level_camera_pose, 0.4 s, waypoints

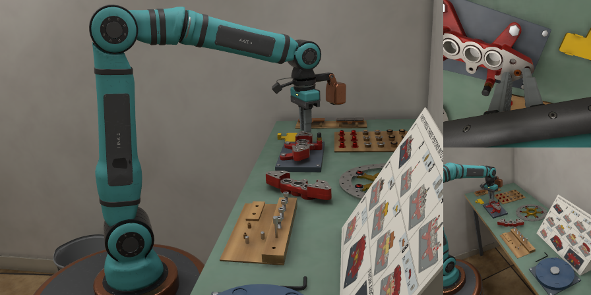R 224 429 1384, 0 100 0, -27 0 96, 18. Camera 505, -3 32 95, 100 9 0
R556607596500600500473500596018

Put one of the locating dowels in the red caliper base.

R543606560500600500487500599018
